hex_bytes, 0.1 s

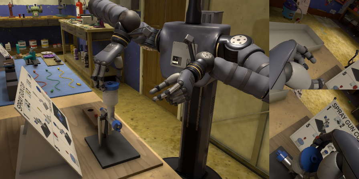R -80 266 755, 0 100 0, -72 0 -69, 52, tips 13 12 124, 24 80 125, 6 79 125, -10 42 56, -22 42 51. L 65 268 673, -90 43 -10, -11 0 99, 23, tips 16 -20 125, 15 -74 126, 6 -43 74, -10 -40 66, -22 -39 59. Base. Camera 1311, 0 35 94, 100 -1 0

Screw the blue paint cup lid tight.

8067F77FF7F57EE8C19C480C82D7EA7FD7EE7FE8017F17FD800800800800800800800800800800800800C21800800800800800800800800800800800800800800800800800800
